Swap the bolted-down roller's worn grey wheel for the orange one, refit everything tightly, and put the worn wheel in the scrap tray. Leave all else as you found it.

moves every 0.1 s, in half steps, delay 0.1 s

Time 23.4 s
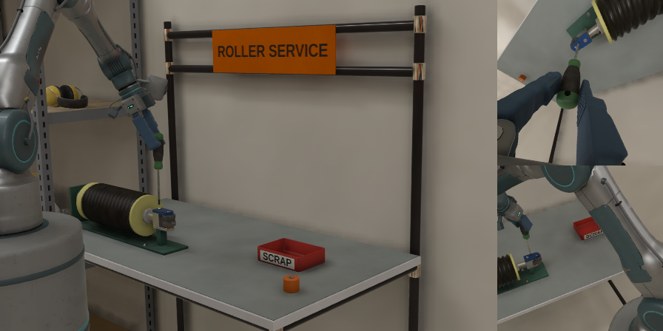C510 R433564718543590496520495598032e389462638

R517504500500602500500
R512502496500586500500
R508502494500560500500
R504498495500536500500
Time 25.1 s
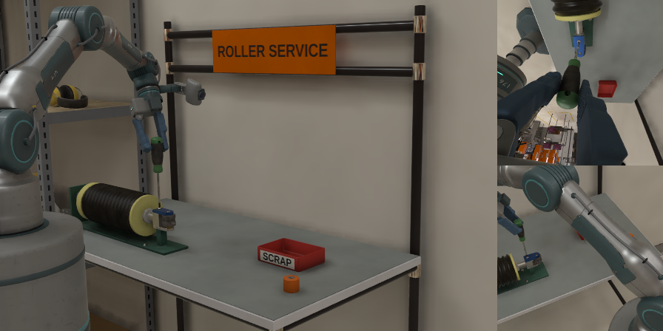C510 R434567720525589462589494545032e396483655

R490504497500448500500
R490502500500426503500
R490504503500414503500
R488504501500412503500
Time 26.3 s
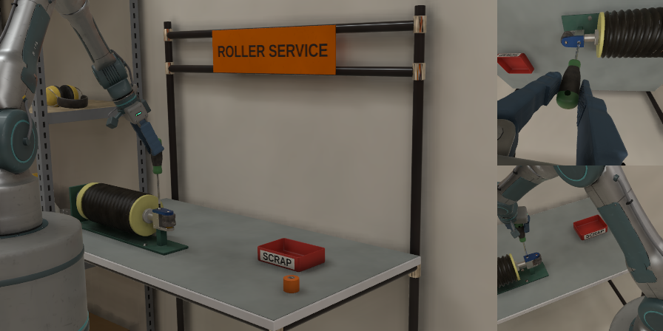C510 R428568722537588529448494585032e388454628

R494502495497440500500
R495502494500446500500
R497502492500450500500
R498502491499450498500
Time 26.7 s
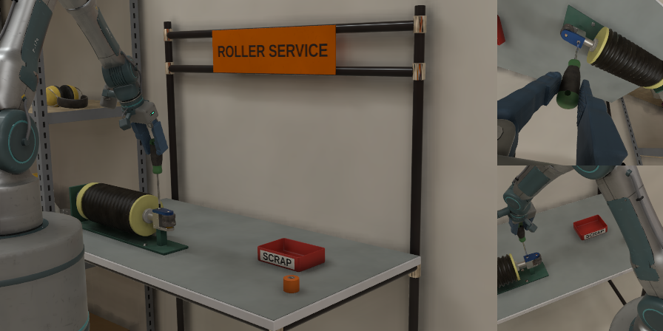C510 R427568721520589542415494552032e391451623

R497502492497458500500
R495500494497468500500
R496500495499478498500
R496500495499490498500
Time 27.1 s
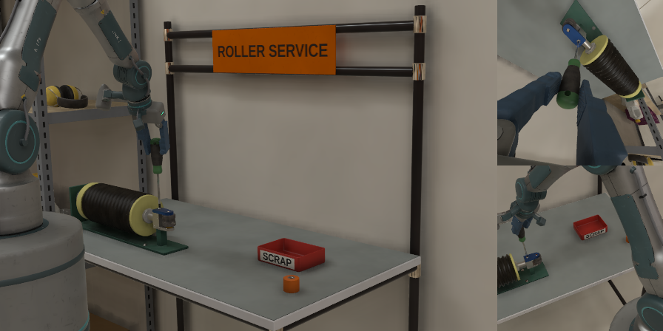C510 R426568720507589546404494526032e395451621

hold
hold
R500500497
R503500498498492501500
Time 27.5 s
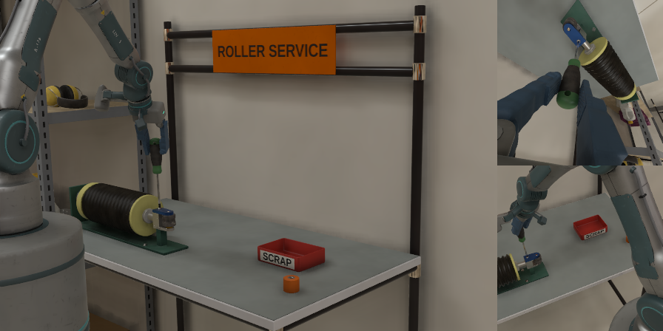C510 R425568720504589546402495519032e395451621

R508500497498476501500
R511502494497454500500
R507502490499434498500
R503502488499420498500
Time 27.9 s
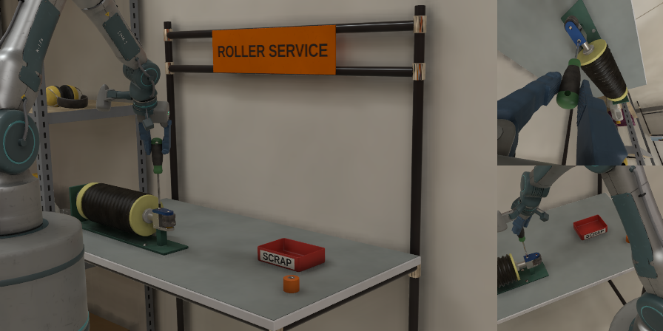C510 R426568720495589546400494502033e398452621

R503502488498408497500
R504502489498398497500
R506504491499394496500
R507504490500394497500
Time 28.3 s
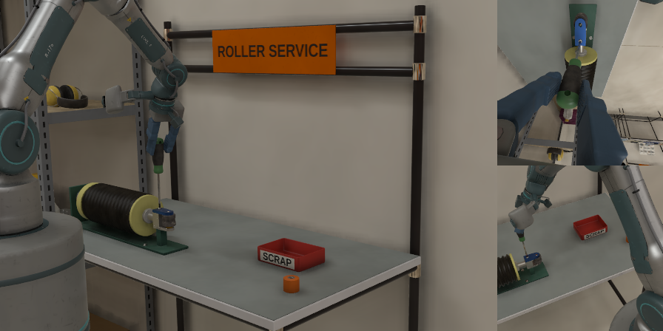C510 R427568718471589537415494448032e407459627

R508504491500394497500
R510504493500394497500
R511504494502394496500
R511504494502396496500
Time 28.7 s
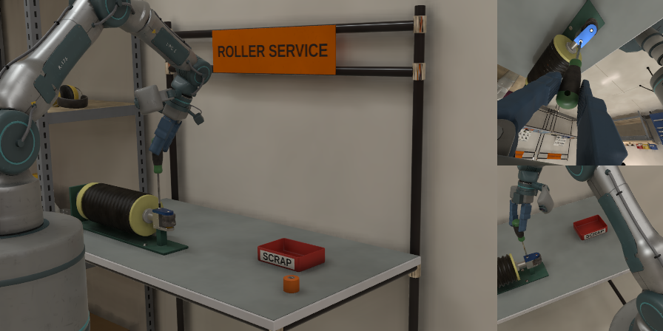C510 R429568716453588501485494401032e415473639

R509504496502404496500
R509504496503416498500
R507504492503438498500
R506504491502462499500
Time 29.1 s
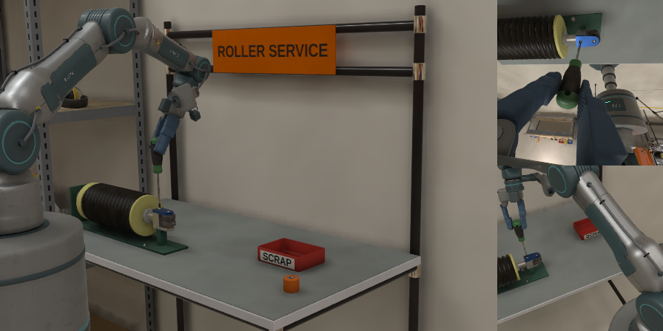C510 R432568715463588472552494415032e415486650

R502504493500482497500
hold
hold
R501502494
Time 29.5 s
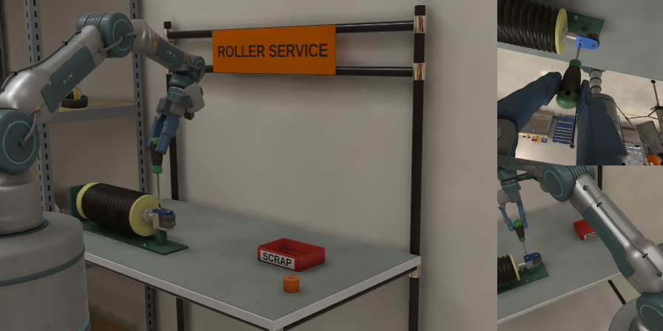C510 R432568715468589467566496425032e413488652

hold
hold
R501494494497504500500
R498486494497514500500
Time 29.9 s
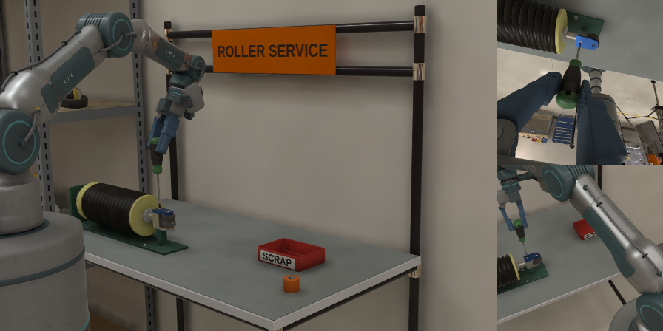C510 R432568715468589468566496425032e413487652

R494482492499544498500
R488484491499576498500
R486488491500600500500
R485492496501612502500
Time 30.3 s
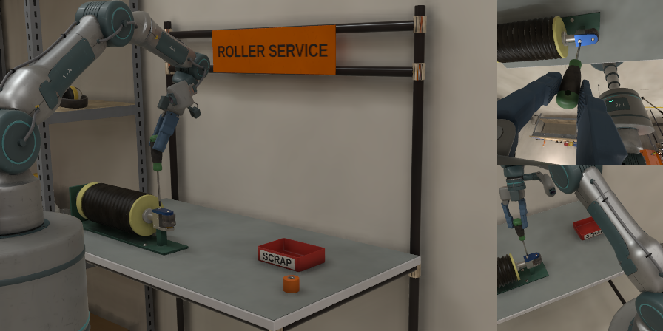C510 R431566714459589481532494405032e414481647

R484494502501618502500
R485494506501620502500
R487494510500620500500
R490494510500620500500
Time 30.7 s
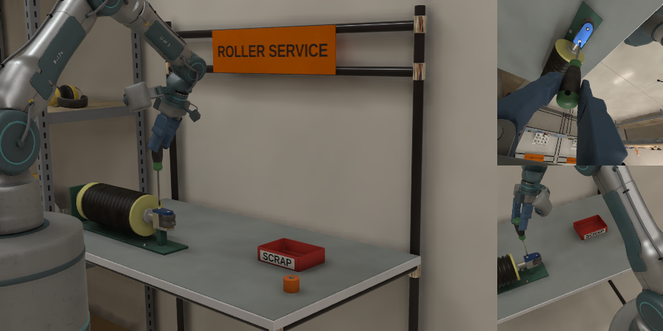C510 R428565715459589519449495414032e412465632

R492496513501618502500
R495496514503614500500
R498494514502598499500
R501494512502578499500
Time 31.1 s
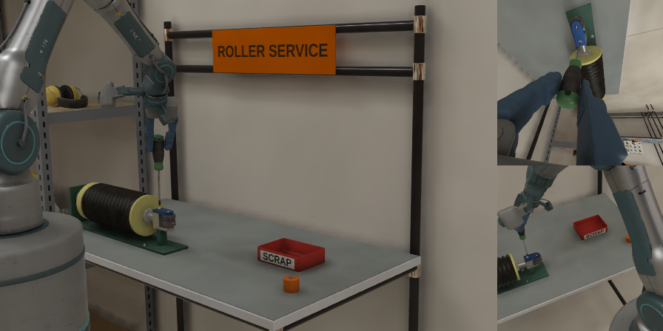C510 R427565718487589543402494482032e401453621

R503494510503566500500
R502496509503560500500
R502494509503556500500
R502496506501554502500
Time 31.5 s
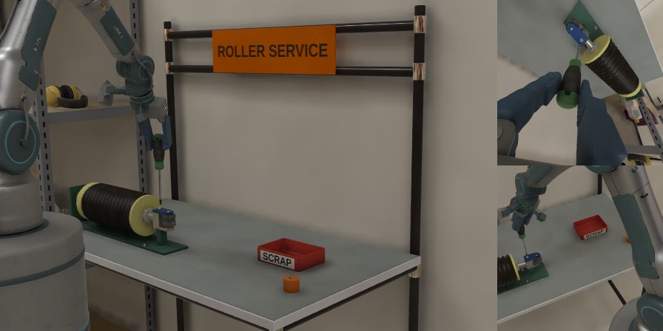C510 R428565720509589545405494529032e395450620

R504496505501554502500
R505498504500556500500
R506498505500560500500
R508498504500566500500
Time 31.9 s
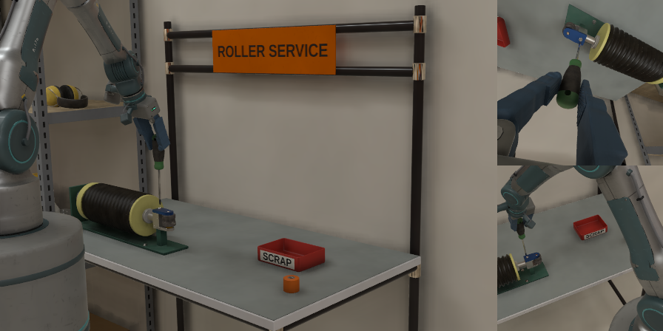C510 R429565722525589538424495565032e391451622

R512498503500580500500
R517496502500592500500
R520496500502604499500
R523498498500614497500
